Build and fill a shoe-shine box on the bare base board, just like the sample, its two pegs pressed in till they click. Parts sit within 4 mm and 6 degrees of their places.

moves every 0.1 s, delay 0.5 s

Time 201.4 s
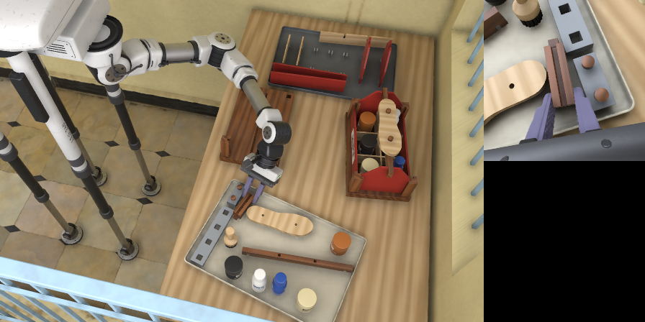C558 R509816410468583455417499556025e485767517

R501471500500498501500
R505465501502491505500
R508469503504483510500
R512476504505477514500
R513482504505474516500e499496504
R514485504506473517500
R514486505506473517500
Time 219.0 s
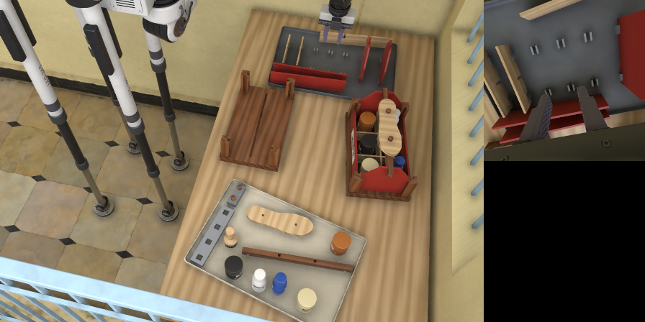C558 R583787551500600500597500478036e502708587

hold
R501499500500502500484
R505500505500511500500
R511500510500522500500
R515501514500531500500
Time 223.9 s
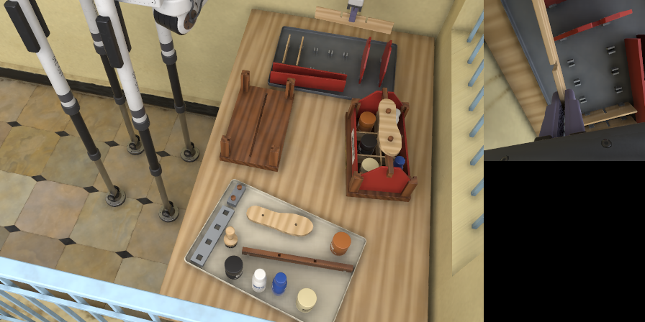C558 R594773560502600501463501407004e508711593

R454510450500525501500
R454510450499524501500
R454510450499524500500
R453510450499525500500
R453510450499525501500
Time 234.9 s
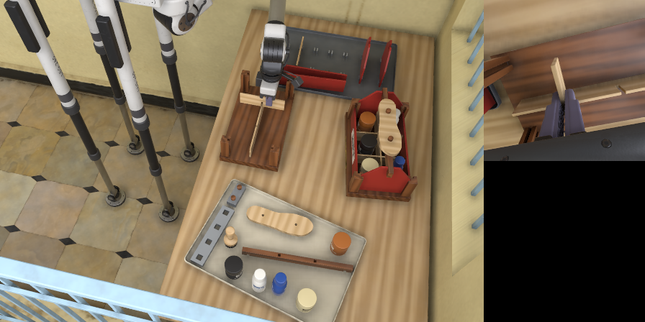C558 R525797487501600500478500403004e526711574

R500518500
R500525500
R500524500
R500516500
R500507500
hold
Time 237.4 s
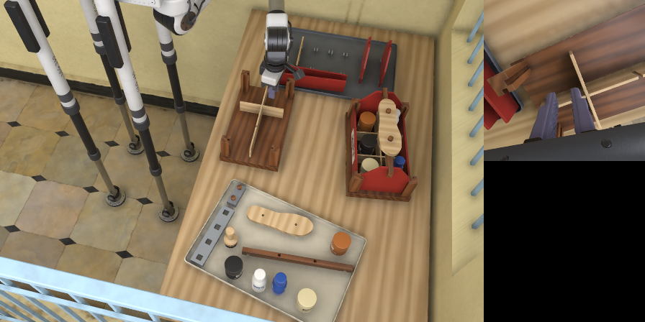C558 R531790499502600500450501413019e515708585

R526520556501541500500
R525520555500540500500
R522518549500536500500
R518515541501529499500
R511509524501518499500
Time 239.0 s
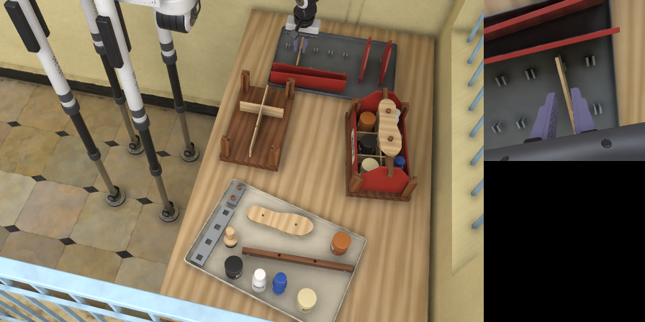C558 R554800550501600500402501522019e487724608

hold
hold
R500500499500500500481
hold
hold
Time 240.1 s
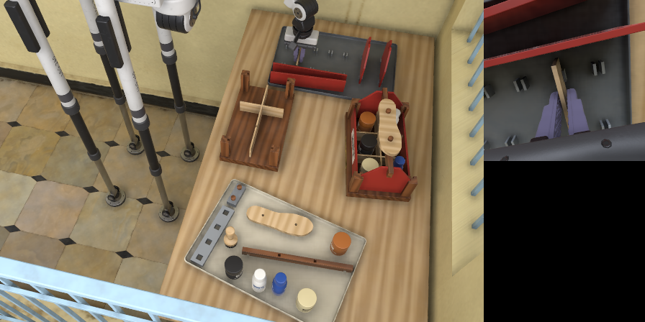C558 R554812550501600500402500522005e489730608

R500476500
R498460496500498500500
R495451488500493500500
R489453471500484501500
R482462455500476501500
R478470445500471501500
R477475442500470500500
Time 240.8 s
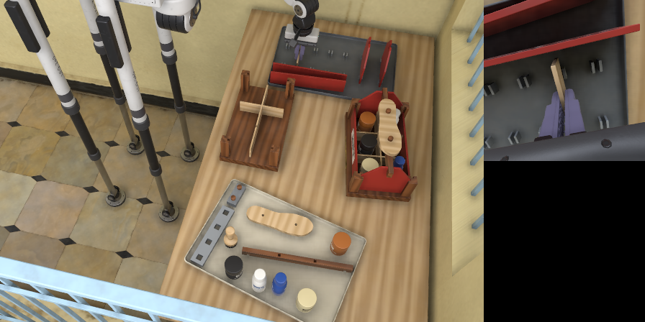C558 R554806550501600500402500522004e487725608

R476484440499468500500
R475494438499467500500
R475502437499466500500e545501468
R475507437499466500500e549509464
R475511438499466501500e549506455
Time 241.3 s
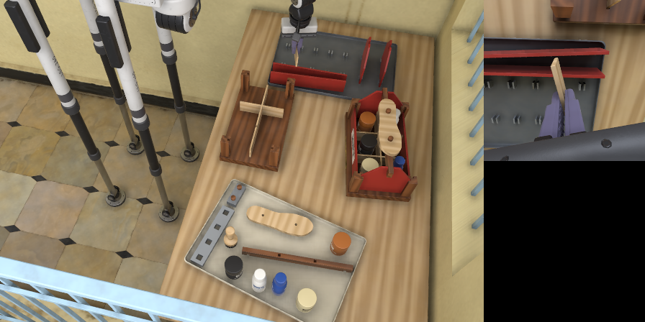C558 R547786531500600501401500486004e495711602

R475513439500466501500
R476514439500467500500
R477515440499468499500
R479516448499471500500
R483516459499477500500
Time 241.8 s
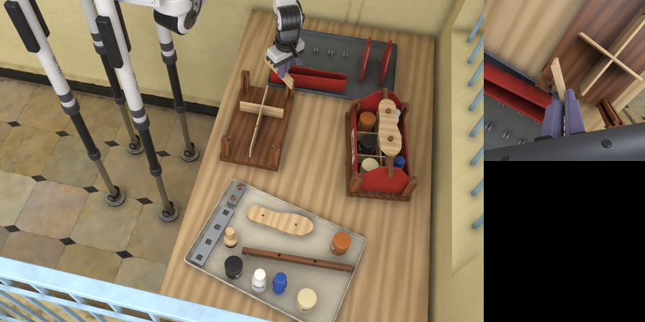C558 R535784502501600500421501438004e512709589

R491511476499486500500
hold
hold
hold
hold
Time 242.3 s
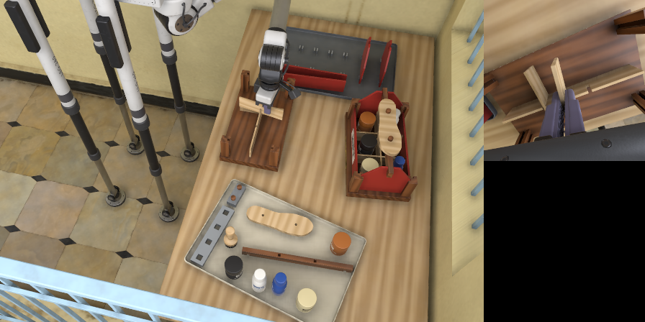C558 R522792470501600501470501405004e534707554

R500502500
R501504500
R501506500
R500506500
R500506500
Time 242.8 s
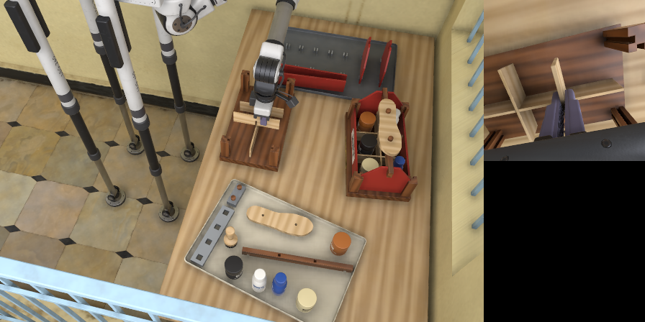C558 R520794466501600500478500403004e535707551

hold
hold
R500500500
hold
hold
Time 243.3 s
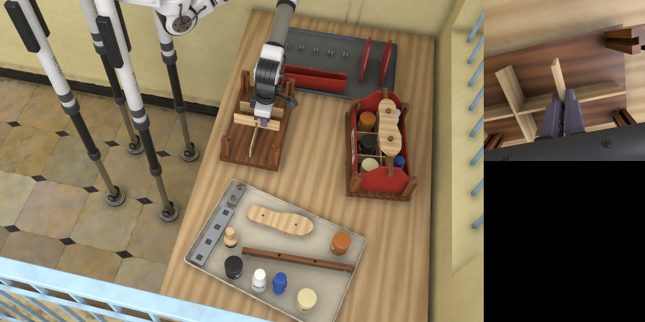C558 R521797466501600500478500403004e536709551

hold
R500512500
R500523500
R500527500
R500521500
R500512500
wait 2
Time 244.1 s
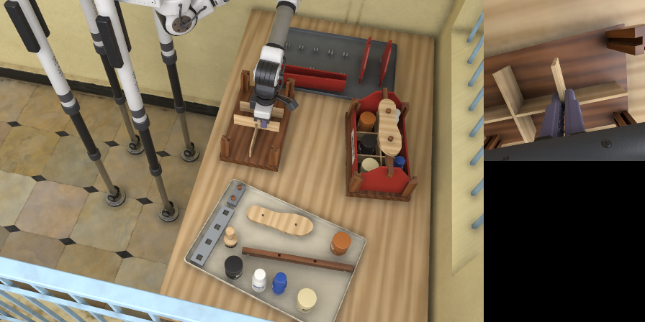C558 R521800466501600500478500403004e537711550

R500501500500500500510
hold
hold
hold
hold
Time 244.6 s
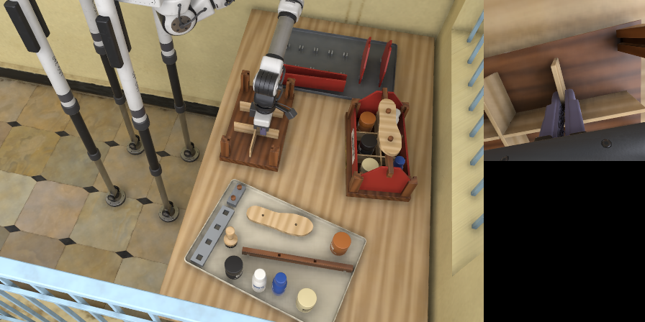C558 R521807466501600500478500403004e538714548

hold
R500483500500500500506
R503468502500499500500
R517463514500492500500
R532469528500484500500e483497542
R545475538500478500500e480508551
R549478542500475501500e478506547
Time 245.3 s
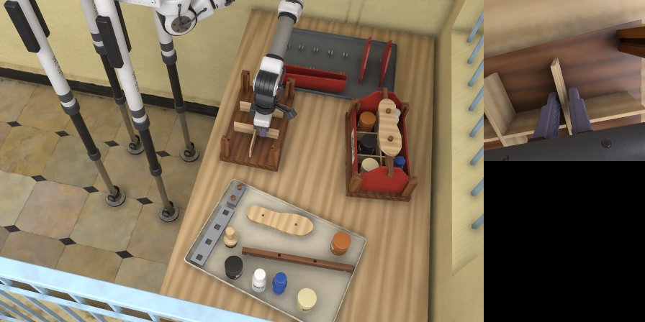C558 R521807466501600500478500403020e538713549

R551480543500474500500
R551481543500475500500
R552483544501475500500
R552485544501474500500
R552487545500474500500
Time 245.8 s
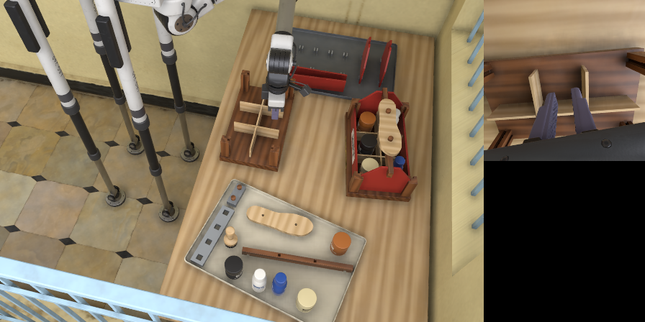C558 R534791478501600500501500400020e529711568

R552488545500474500500
R553490545500474500500
R553492544501474500500
R553495545501474499500
R553496545501474499500
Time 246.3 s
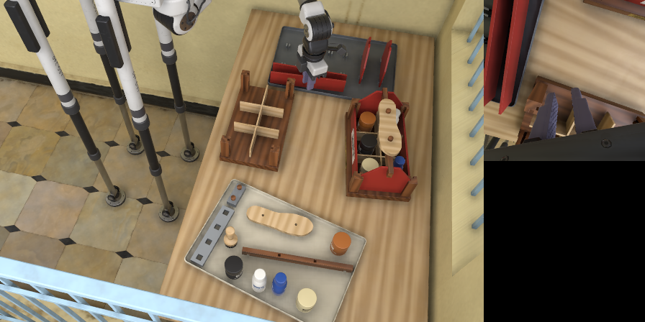C558 R561782500500600500545500411020e519708580

R553498545500473500500
R553499543500474500500
R547500539501477499500
R539500532501481499500
R523500519501489499500
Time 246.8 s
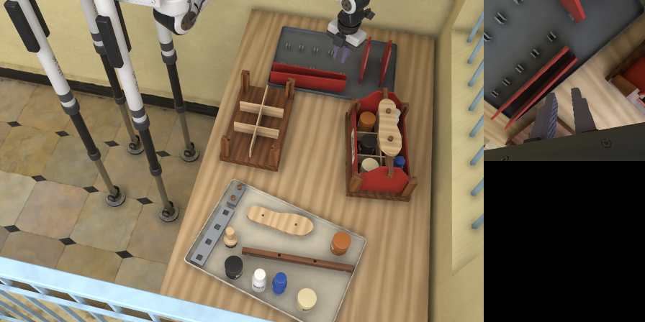C558 R588778523500600500580500440020e519709581

R509501506
hold
hold
R500500499500500500500
hold
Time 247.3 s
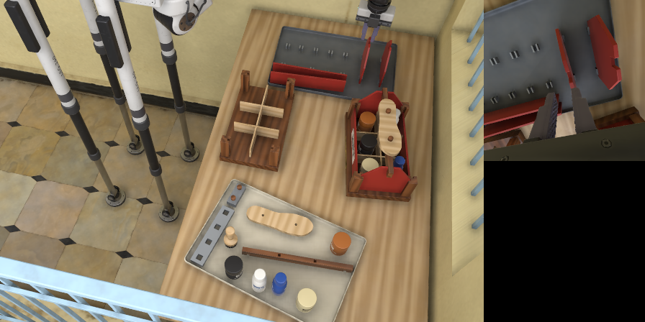C558 R611777542500600500597500476020e526713574

R500511499
R500529499
R500543500
R500544500
R500532500
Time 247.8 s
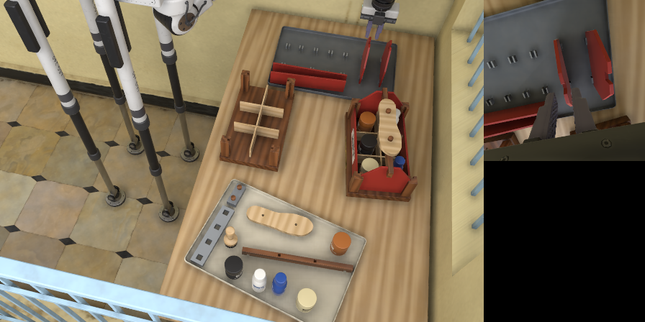C558 R612777543500600500597500477020e526713574

R500515500
R500503500
R500500500
R500500500
R500500500500500500480
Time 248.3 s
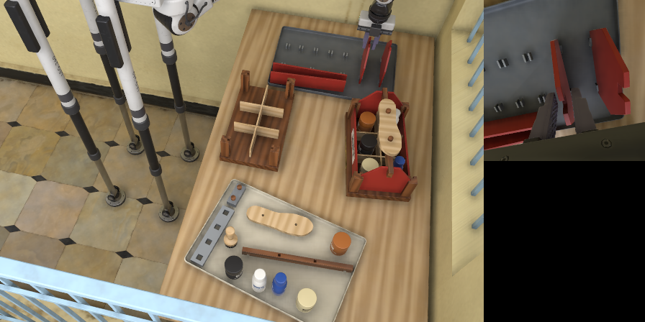C558 R612793543500600500597500477020e528722575

hold
hold
hold
hold
hold
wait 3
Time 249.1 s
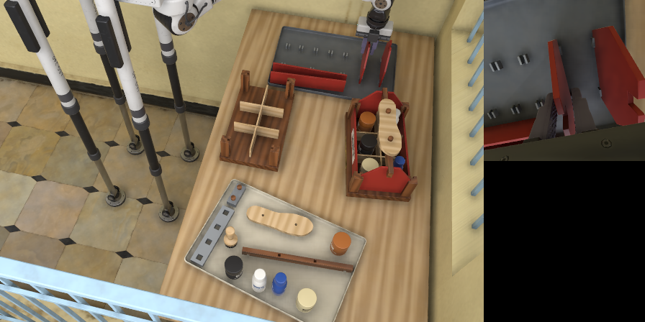C558 R612795543500600500597500477017e528722575

hold
R500489500
R498477499
R489463496500506500500
R476457491500513500500e483476514
R461461486500520500500
R450470482500526500500
R443478479500529501500
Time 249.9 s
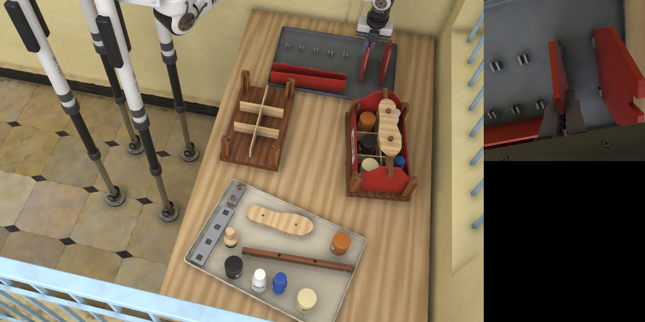C558 R612792543500600500597500477006e527720575

R440482478500531501500e471487523
R439484478500531501500e474501524
R439485478499531501500e476505522
R440486478499531501500e478502518
R440488478500532501500
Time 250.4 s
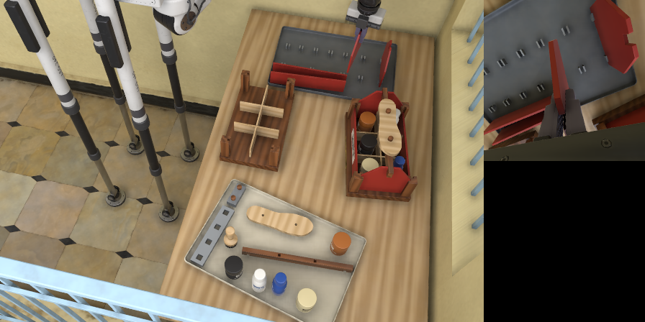C558 R595775537501600501586499449006e515708585

R439493478500532501500
R438497478500532501500
R438500477500532501500
R439501478500532501500
R447506481500528501500
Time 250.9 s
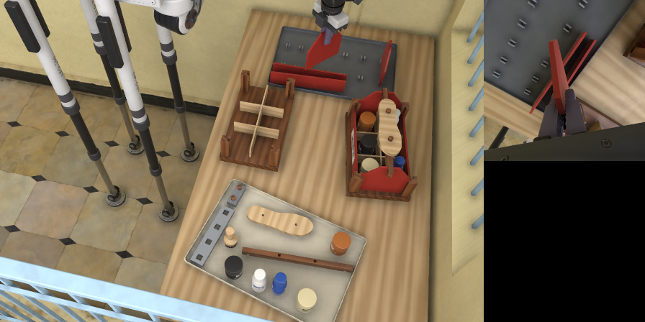C558 R567768527501600500552500414006e505707594

R458510485499522501500
R476508490499512501500
R491503496
R499500499
hold
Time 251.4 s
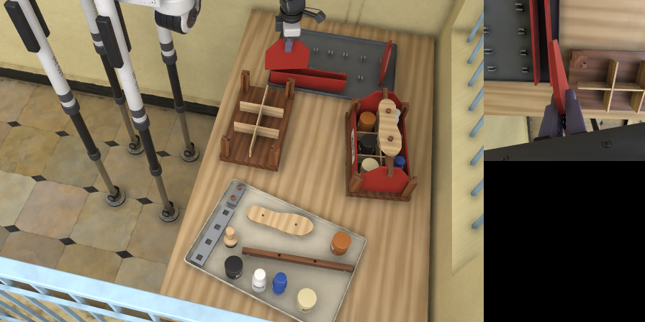C558 R533766515501600501493501400006e498707599

hold
R500502500500501500500
R499505499
R499506499
R500506500
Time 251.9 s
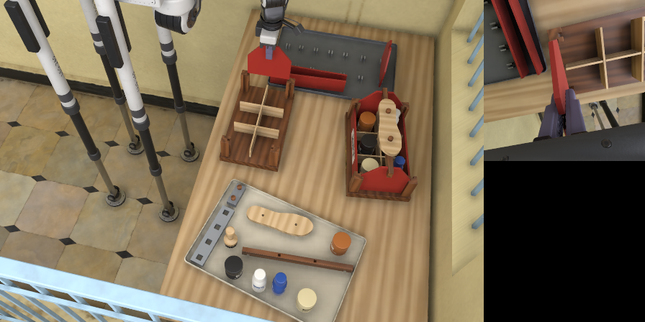C558 R525769512500600500478500402006e498709599

R500505500
R500503500
hold
hold
R500509500
R500519500
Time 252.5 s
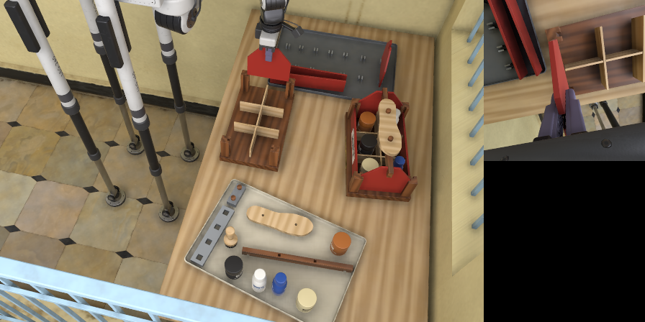C558 R525771512500600500477500403006e499710599

R500526500e506514501
R500527500
R500527500
R500526500
R500521500
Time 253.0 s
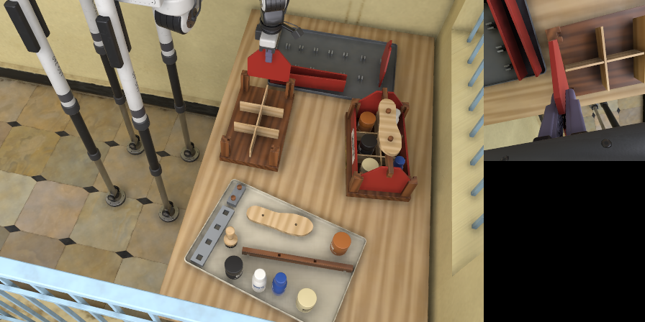C558 R525774512500600500477500403006e500711599

R500515500
R500508500
hold
hold
R499501500500500500510
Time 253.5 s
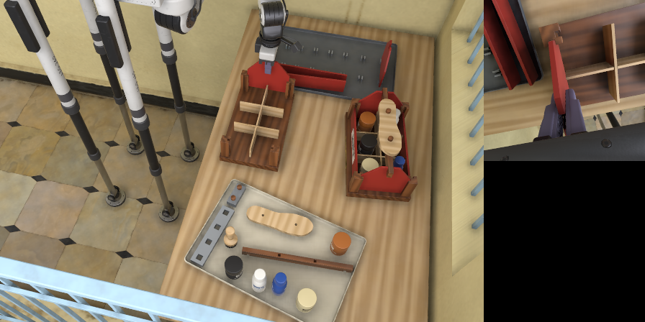C558 R525788512500600500477500403006e503718599

R499501500500500500509
hold
hold
hold
hold
hold
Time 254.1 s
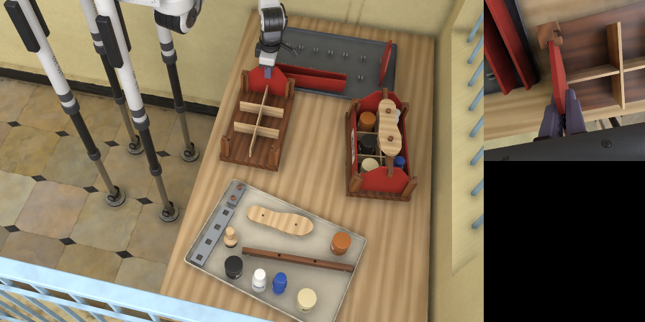C558 R525791512500600501477501403006e503718599

hold
R500498500500500500505
R500488500
R501476500
R501467500
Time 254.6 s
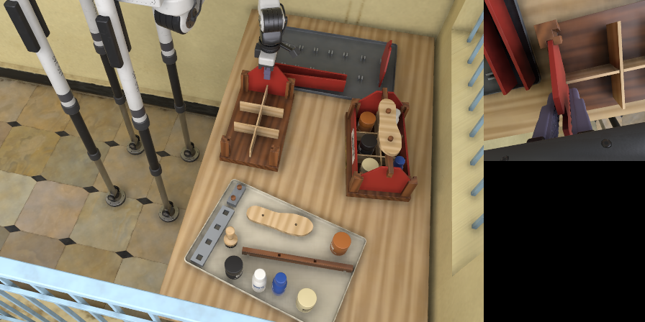C558 R525791512500600500477500403015e503718599

R503465501
R520473510
R538484520
R550502526
R552518527
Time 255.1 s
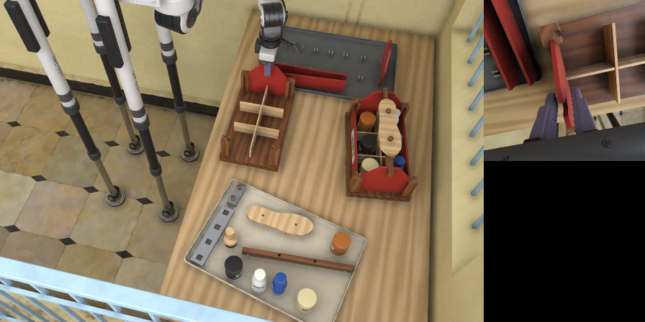C558 R525782512500600500477500403020e501714599

R552530527
R549534526e509525500
R543532523
R535527518
R521516510
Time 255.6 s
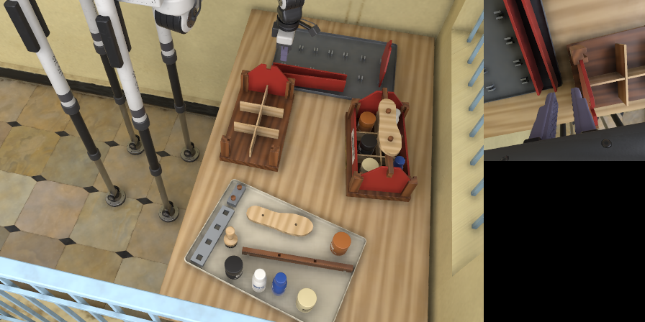C558 R543778521500600500478500403020e499715600

hold
R501501500
hold
R500504500
R500520500
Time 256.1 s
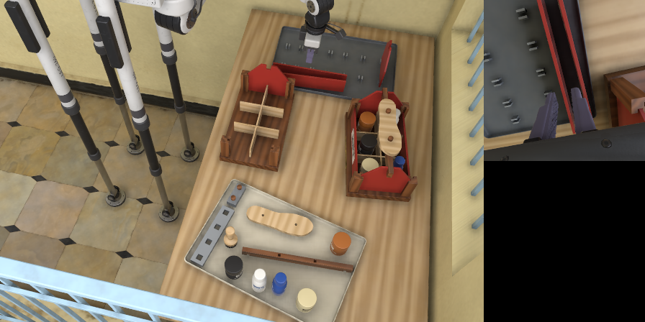C558 R562791531499600500478500403020e503724600

R500537500
R500544499
R500539499
R499524500
hold
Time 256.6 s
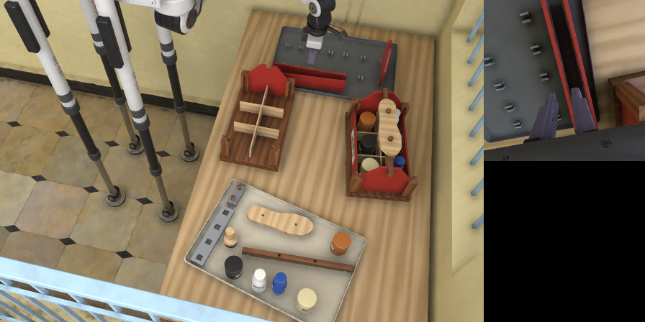C558 R562795531500600501477501403020e504726600

hold
hold
hold
hold
R500500500500500500480
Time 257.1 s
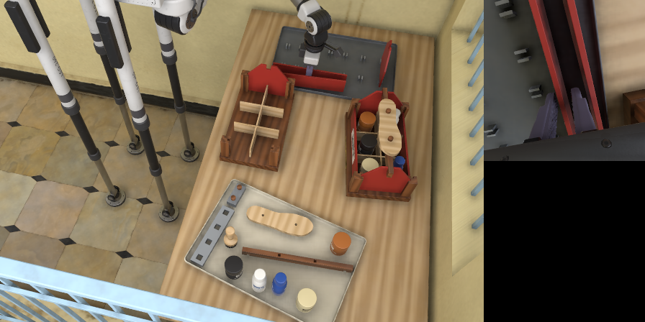C558 R562810531500600501477501403020e505734599

hold
hold
hold
hold
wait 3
R500489500
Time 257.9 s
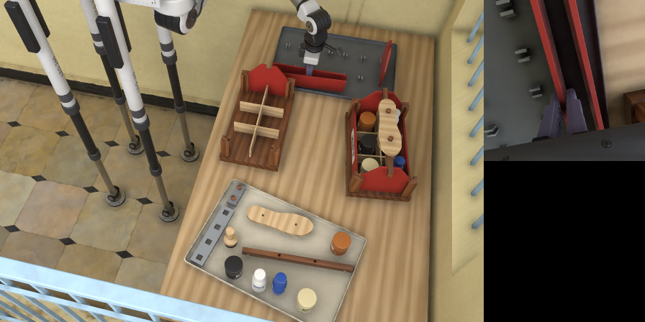C558 R562810531500600501477501403005e505734599

R500477499
R498460494500504499500
R494450486500510500500
R487451472500522500500
R481460459500532500500e516485486
R478468451500538500500
R477470450500539501500
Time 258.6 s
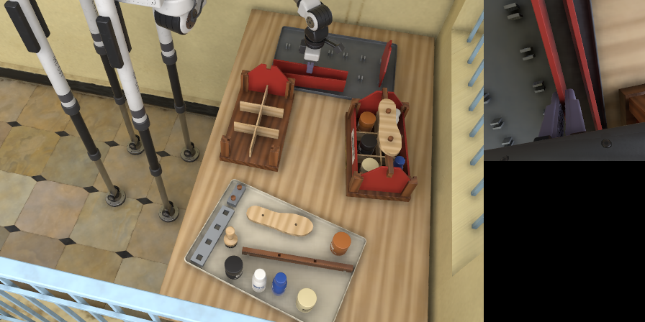C558 R562801530501600500476501403005e505729600

R477471450500539501500
R477473451500539500500
R477478451500539500500
R478485451500539500500
R478499450500539501500
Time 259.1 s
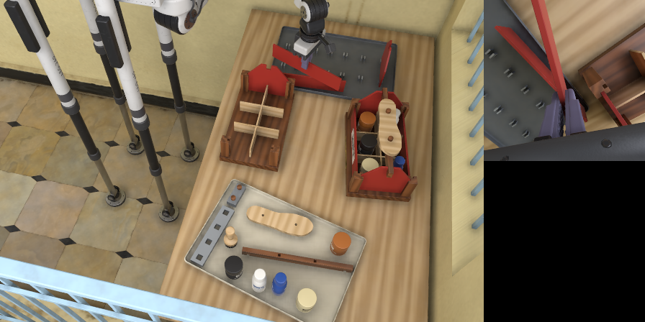C558 R553781510501600500429501429005e513720592

R479513452500537501500
R483528463500529500500
R488534475499519500500
R494524488499510500500
R498510496
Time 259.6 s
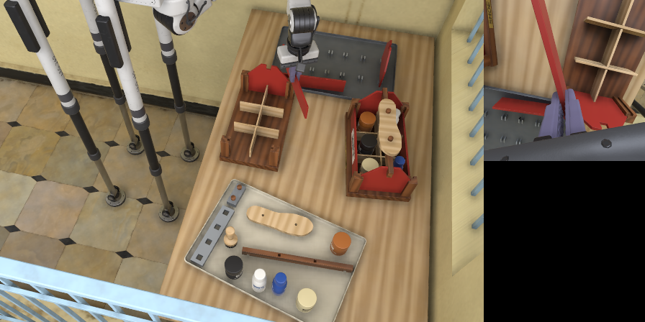C558 R541772485501600501400501491005e527717575

hold
hold
hold
R500501501
R500503501
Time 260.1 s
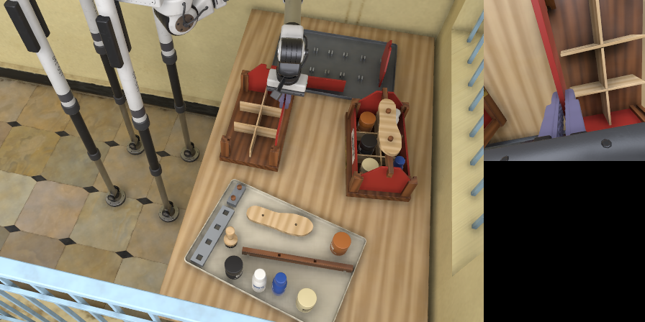C558 R536783474501600500403500523005e534723564

R500505501
R500506500
R500506500
R500504500
hold
hold
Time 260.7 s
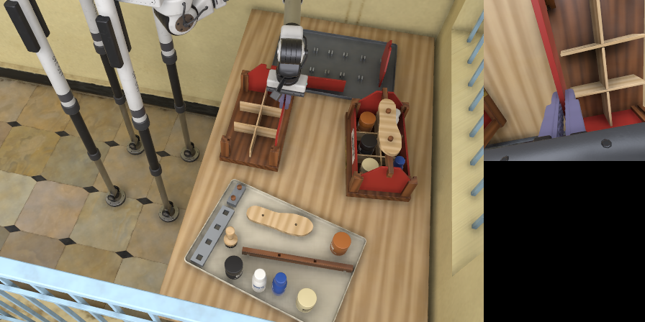C558 R536785474501600500403501522005e534724565

hold
R500508500
R500518500
R500526500e502516499
R500528500
R500528500
R500525500
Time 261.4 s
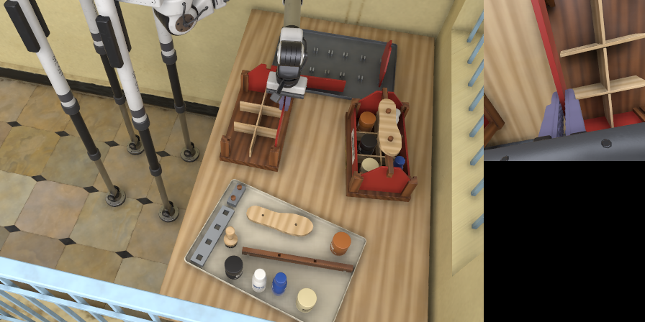C558 R536786474501600500403501522005e534725565

R500521500
R500515500
R500508500
hold
hold
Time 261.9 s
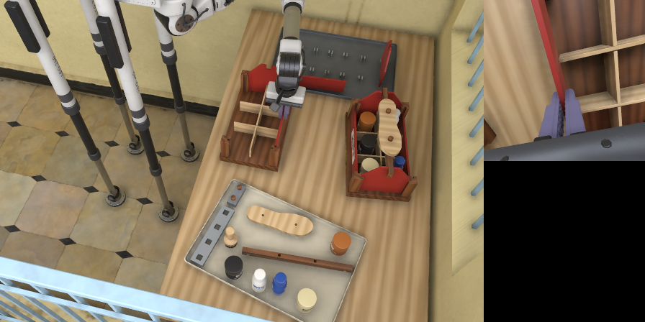C558 R536798474500600500403500522005e535731564

hold
R500501500500500500510
hold
hold
hold
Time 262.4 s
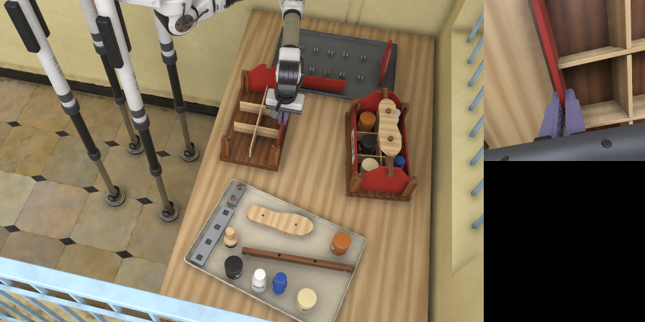C558 R536805474501600500403501522005e535734564

R500500500
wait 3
R500483500500500500505
R503468502
R517463512
R533470523
R546476532
R550480535
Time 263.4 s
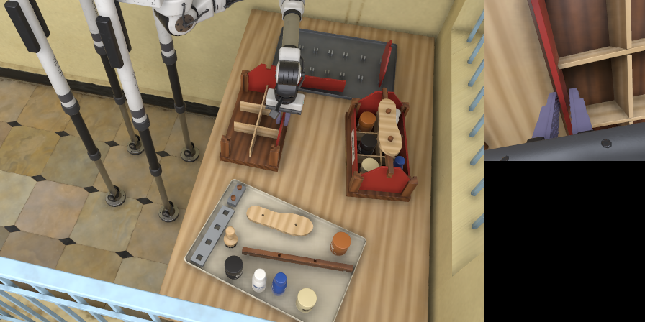C558 R536805474501600500403501522015e535733564

R552481537e488498518
R552482537e490497514
R553485537e493496509
R553486537e495496506
R554487538
